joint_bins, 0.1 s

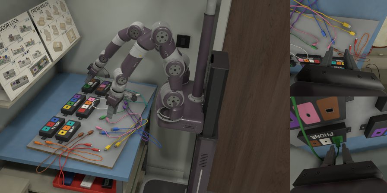R joints 4 45 15 82 -8 6 9, 643 -229 91, 53 -5 -85, 8 100 0, 24. L joints 13 3 10 136 14 21 -36, 348 237 186, 20 -4 -98, 19 98 0, 36. Torso joints 749. Base. Camera -18 1512 1074, 14 -85 -51, -98 -19 6

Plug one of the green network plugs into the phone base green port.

128 114 128 140 131 130 124 64 124 133 129 123 129 130 118 97 128 128 128 128
